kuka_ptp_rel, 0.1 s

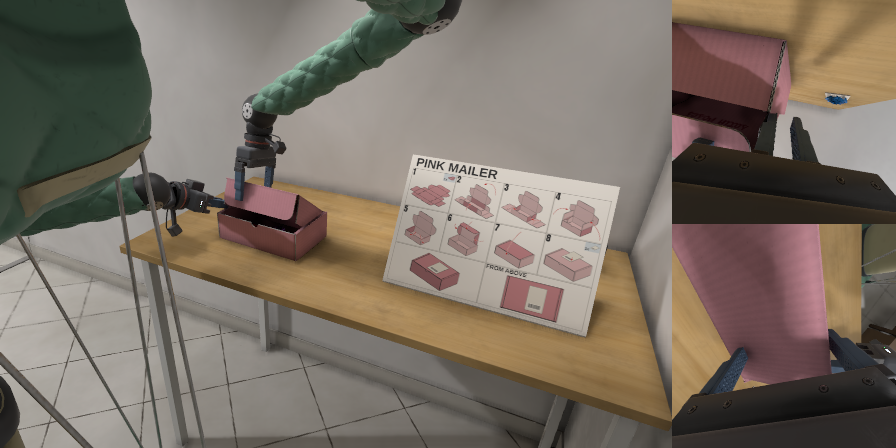R joints 82 13 -119 91 93 -61 -11, 651 91 123, -19 1 -98, -98 5 19, 108. L joints -12 28 -26 115 -16 -32 40, 617 176 88, 88 -22 -42, 23 97 -1, 20. Torso joints 912. Base. Camera -229 -554 562, 82 38 -44, 43 -90 3

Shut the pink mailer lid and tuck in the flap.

R: PTP_REL {A1 -0.02, A2 -0.05, A3 0.01, A4 -0.01, A5 -0.02, A6 -0.01, A7 0.05}
R: GRIP(107.2)
L: GRIP(20.2)
